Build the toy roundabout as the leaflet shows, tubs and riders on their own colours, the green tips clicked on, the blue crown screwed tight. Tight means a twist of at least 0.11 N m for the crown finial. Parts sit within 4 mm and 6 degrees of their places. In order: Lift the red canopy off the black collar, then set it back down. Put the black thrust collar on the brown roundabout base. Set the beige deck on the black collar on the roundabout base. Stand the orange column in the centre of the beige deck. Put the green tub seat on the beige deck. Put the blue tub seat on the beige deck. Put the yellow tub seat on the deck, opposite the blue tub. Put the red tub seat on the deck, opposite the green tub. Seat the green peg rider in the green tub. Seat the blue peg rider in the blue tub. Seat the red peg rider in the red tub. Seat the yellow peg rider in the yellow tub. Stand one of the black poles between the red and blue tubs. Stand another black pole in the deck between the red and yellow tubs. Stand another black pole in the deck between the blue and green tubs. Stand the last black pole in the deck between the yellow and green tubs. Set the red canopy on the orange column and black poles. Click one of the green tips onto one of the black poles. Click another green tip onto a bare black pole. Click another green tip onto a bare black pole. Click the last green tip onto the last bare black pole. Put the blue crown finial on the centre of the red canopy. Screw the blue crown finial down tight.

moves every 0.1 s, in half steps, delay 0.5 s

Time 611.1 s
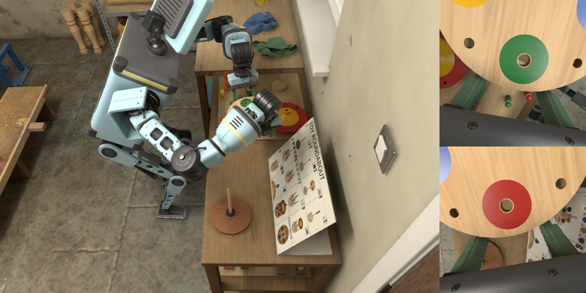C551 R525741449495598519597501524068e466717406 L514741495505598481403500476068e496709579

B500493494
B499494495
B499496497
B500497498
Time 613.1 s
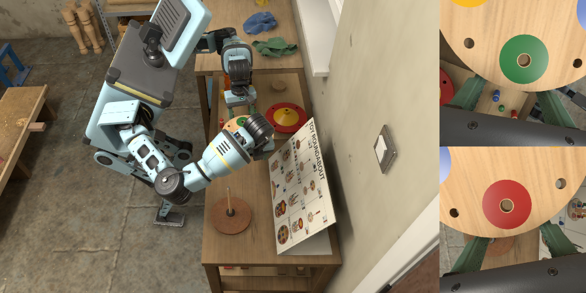C551 R517741423496598519599501516068e454717386 L510741470503598480401500483068e498709556

B500495496
B500496498
hold
B500499499
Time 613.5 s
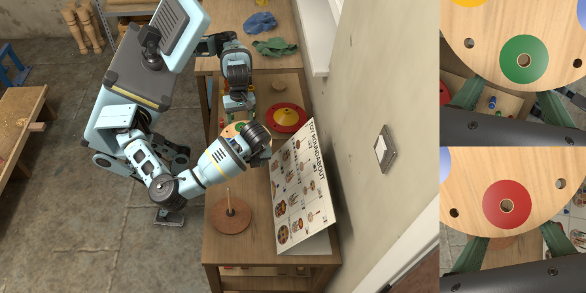C551 R515741417497598519599501514068e451717381 L508741464503598480401500486068e498709550

B500499498
B500497497
B500495496
B500493495
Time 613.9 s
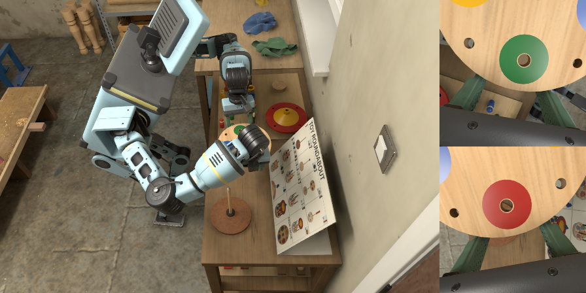C551 R513741414497598519599501513068e449717378 L507741461503598480401500487068e498709546

B500492494
B499491494
B499491493
B500490492
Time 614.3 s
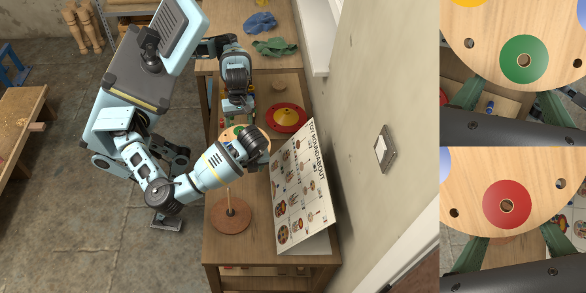C551 R513741412497598519599501513068e448717377 L507741460503598480401500487068e498709545

B500490492
B500490493
B500491493
B500492493
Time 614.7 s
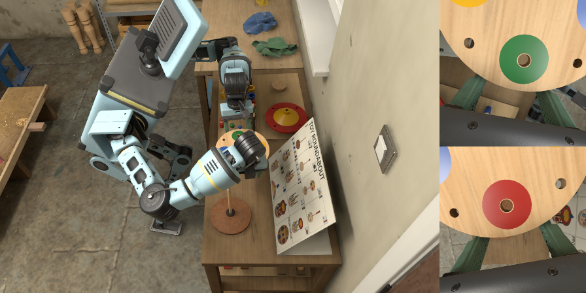C551 R510741406497598519599501511068e445717372 L505741454502598480401500489068e498709540

B500492494
B500493495
B500495496
B500496497
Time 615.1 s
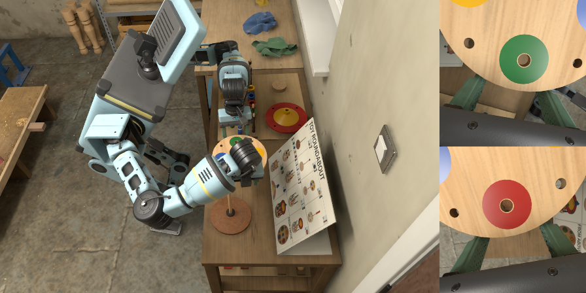C551 R507741400498598519600501509068e441717367 L503741448502598480400500491068e498709533

hold
B500499499
B499499498
B499497497
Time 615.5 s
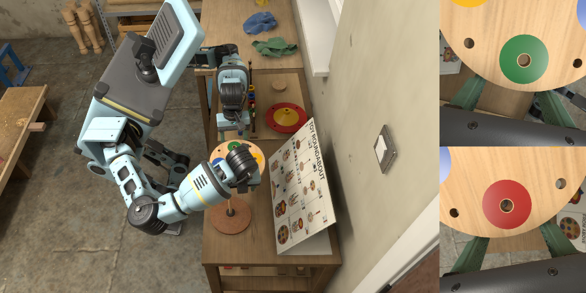C551 R504741394498598519600501507068e438717362 L501741441501598480400500493068e498709528

B500495496
B500493495
B500492494
B500491493
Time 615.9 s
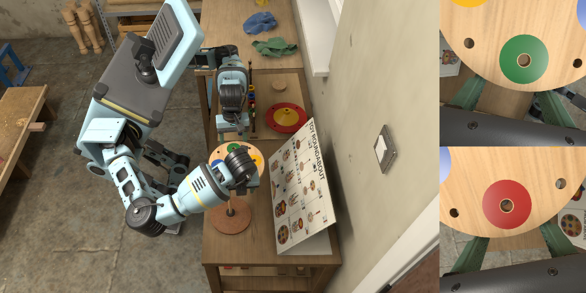C551 R504741393498598519600501506068e437717361 L501741440501598480400500494068e498709526

B500490493
B500490493
B500490493
B500491493
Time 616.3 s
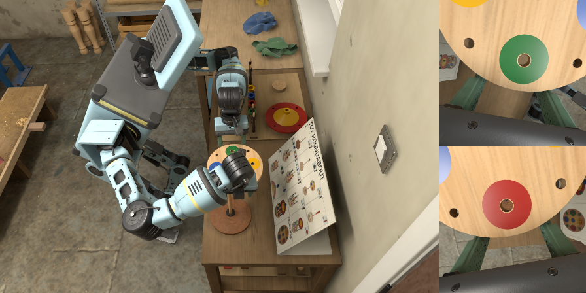C551 R502741389498598519600501505068e435717359 L500741436501598480400500495068e498709523

B500492493
B500493494
B499495496
B499497497
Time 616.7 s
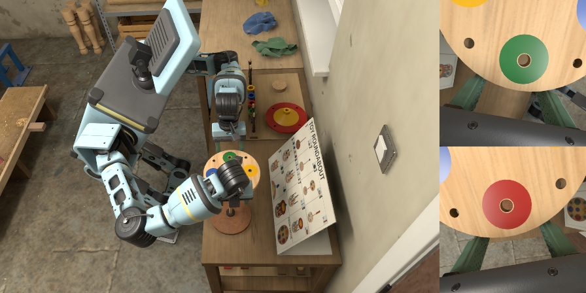C551 R499741383499598519600501503068e431717354 L498741431501598480400500497068e498709516

B500498499
hold
hold
hold
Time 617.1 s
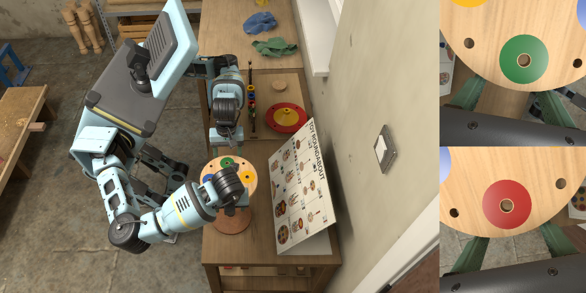C551 R495741377499598519600501501068e427717349 L495741424500598480400500499068e497709511

hold
hold
hold
R501512506 L500514496
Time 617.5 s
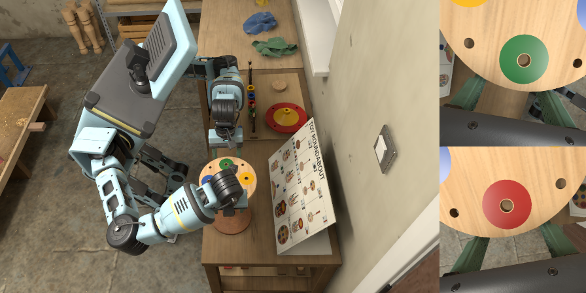C551 R495741376499598519600501500068e426717348 L495741423500598480400500499068e497709509

R501526506501498497500 L501528494496500498500
R503530505 L500530493
R503524505 L500524493
R501518506 L500520496
R500516507 L500516496
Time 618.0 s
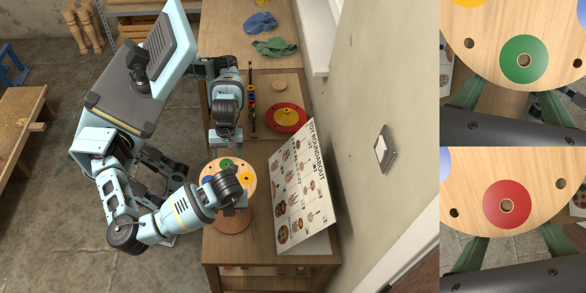C551 R495742376499598519600501500068e426717348 L495742423500598480400500499068e497709509

R500514507 L500514496
R499516506 L499514494
R500518507 L500516496
R500520507 L500520496
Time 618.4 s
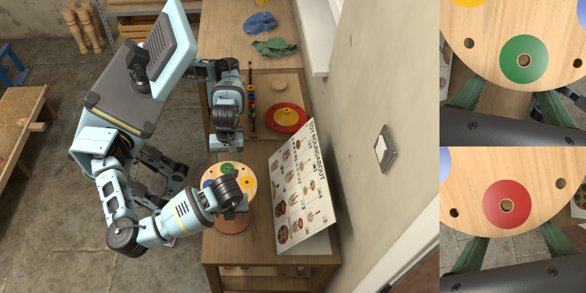C551 R495747376500598519600500501068e425720347 L495748423501598479400501499068e498713510

R500522507 L500522496
R501524506 L499522494
R501534506 L499534494
R500548507 L500548496
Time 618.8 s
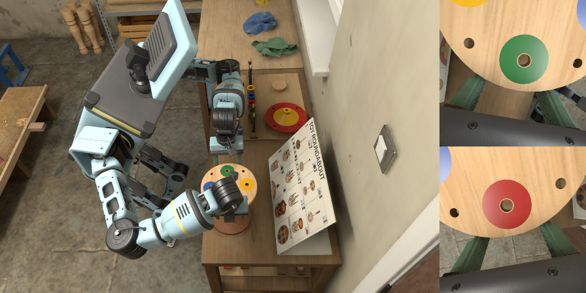C551 R495751376500598519600500500068e424721347 L495752423501598479400501499068e499715510

R500558507 L500556496e503524501
R500562507 L499560494
R500564507 L499562494
R500564507e497516499 L500564496
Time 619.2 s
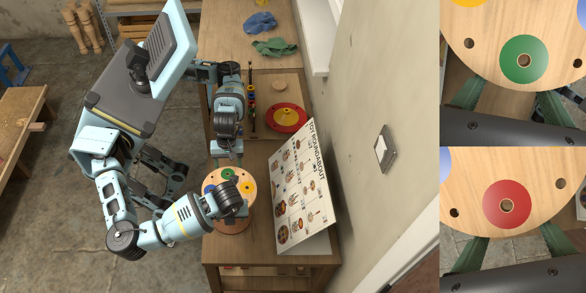C551 R495756376500598519600500501068e424723347 L495757423501598479400501499068e499718511

R500564507 L500562496
R500562507 L500562496
R500562507 L500560496
R501558506 L500556496
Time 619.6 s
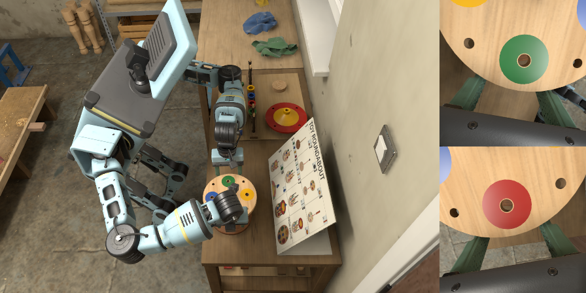C551 R495769376500598519600500501068e422727346 L495770423501598479400501499068e500723512

R501546506 L500544496e498518497
R500534507 L500532496
R500526507 L500524496
R500522507 L500522496
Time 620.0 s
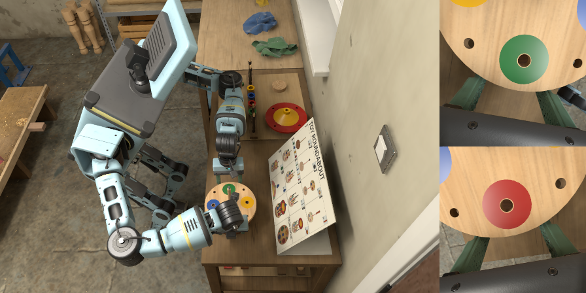C551 R495783376500598519600500501068e421732346 L495784423501598479400501499068e500732512

R500514507502500499500 L500512496
hold
R500502504
hold
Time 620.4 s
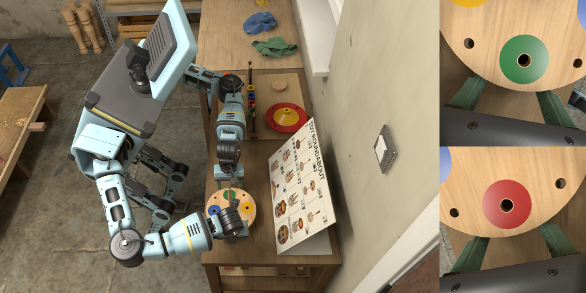C551 R495792376500598519600500501068e421736346 L495793423501598479400501499068e500737512

R500502504500500500537 L500500496500500500537
hold
hold
L500500500
hold
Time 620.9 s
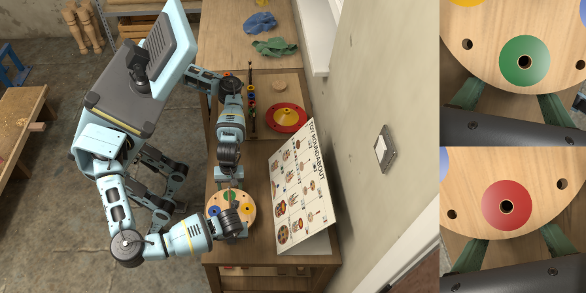C551 R496795376501598519600499501068e421737346 L496795423501598479400501499068e499738512

hold
R499496498 L500496500
R500482496 L500482504
R501466490e498480497 L501464509
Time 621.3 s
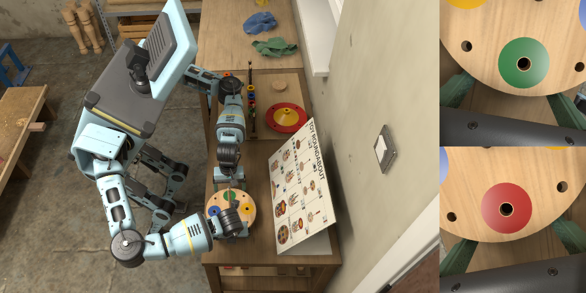C551 R496795376501598519600499501105e421737346 L495795423501598479400501499104e499738512

R501458490 L500456512
R499454491 L500456514
R498442497506504501500 L504452528500498500500
R497428502510508501500 L508448547500494500500
R492414510512512500500 L513448570500484500500e522466566
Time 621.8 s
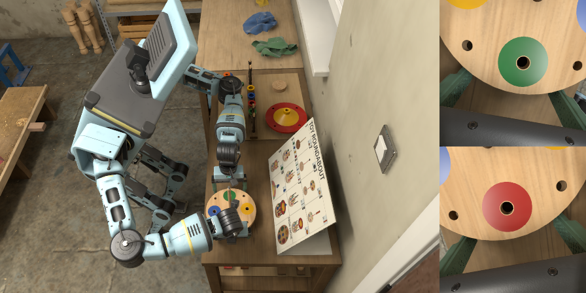C551 R496793376501598519600499501105e421737346 L495794423501598479400501499105e499738512

R486404518516516499500 L516452589500476500500
R476406527519516500500 L518456597500472500500
R470410531519518500500e470474490 L518462600500470500500
R461414536521518499500 L519466602500468500500e506476596
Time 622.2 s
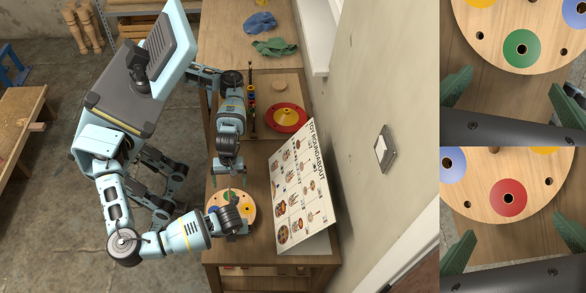C551 R495782374501598521600499499105e420732345 L496784427502598478400501499105e502733516

R455420542520518497500 L519466602500468500500
R449426546520518497500 L519466602500468500500
R445434548520516497505 L517470603501468502500
R449444546517514497500 L519466602501468502500
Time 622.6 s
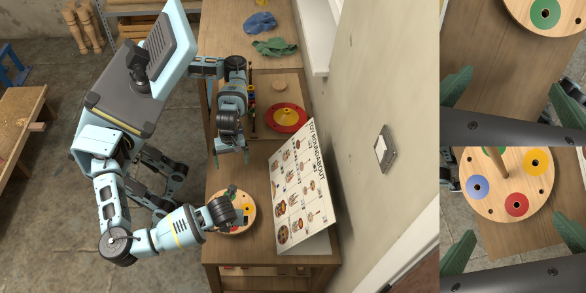C551 R493765377504595530599499490105e417727344 L499774442505597478401502485105e506727534

R453458541512512497500 L520466603500468500500
R467482530508506497500 L520468603500468500500e468484596
R480502517 L519468602500468500500e462482587
R491506508 L519466602500468500500e457488586
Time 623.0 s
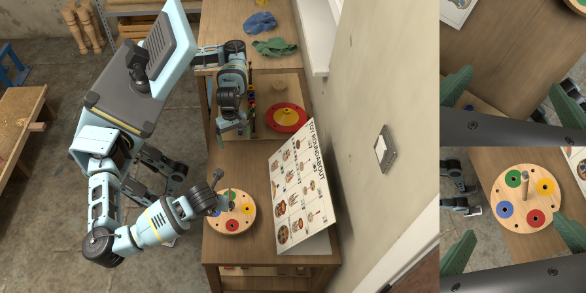C551 R482745387512589544597500474105e407722342 L503765467511597479409502459105e507722555

R497502502501500502500 L519466602500468500500e452490582
L517468603500468500500e446490579
L517468603500470500500
L519468602502470499500
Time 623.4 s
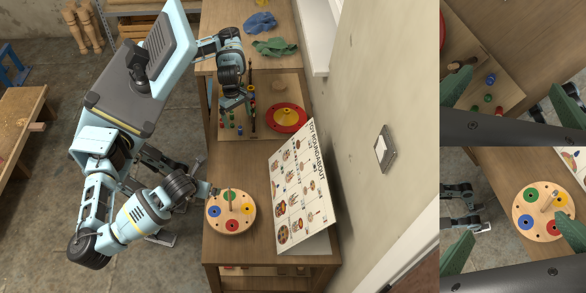C551 R473736396519584550594499466110e398722341 L508757490516597481421501438105e501719576

L519466602502468499500
L519468602500468500500
L517472603500470500460
L518480600500474500460
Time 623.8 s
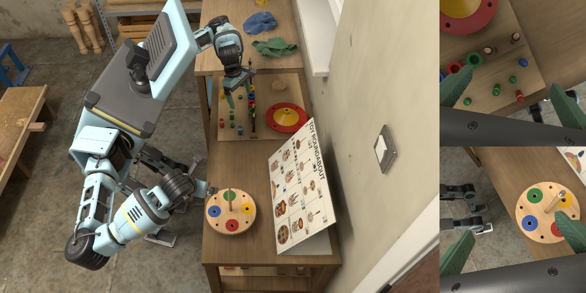C551 R471736397518584551594500466110e397722341 L512750513520597485439500421105e490717595

L515492592502482499460
L511508566502490499465
L507520538
L503516517500498500500
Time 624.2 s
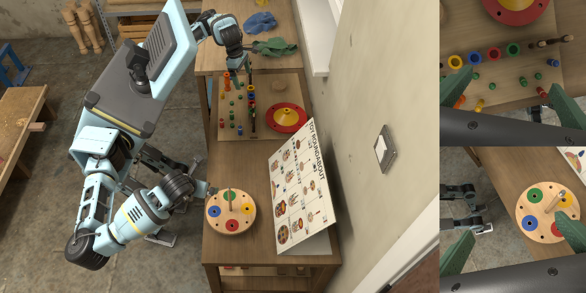C551 R471736397518584551594500466110e397722341 L516743533523597489456501410105e478717609

hold
hold
hold
B500499500
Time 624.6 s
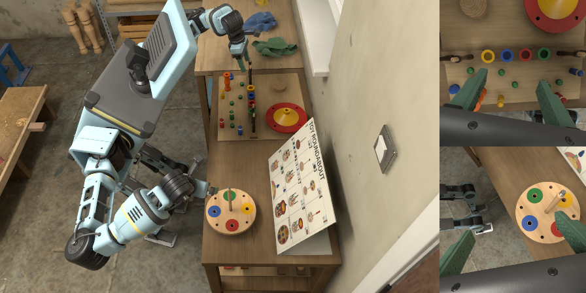C551 R471736397518584551594500466110e397722341 L519740554525597493472500404068e466720617

B501496501
B502491502
B503486503
R501502497 B504482504
B505478506
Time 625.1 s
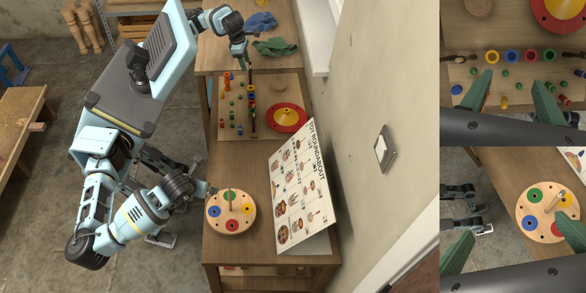C551 R471736397518584551594500466110e397722341 L520743557525597493474500404055e464721619

B506474506
B507471507
B507468507
B507466508
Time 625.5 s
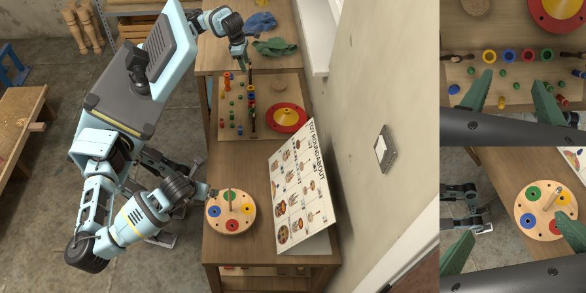C551 R472736395518584551594500466110e398722337 L519743555525597493474500403055e464721615

L500500500 B508465508
B508464509
B508463509
B508464508
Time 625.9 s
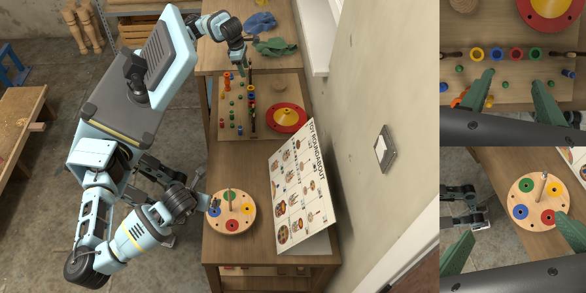C551 R473737384517584551595500468110e401722326 L518743545525597494476500403055e461721605

B508465508
B508466508
B508468508
B507471507
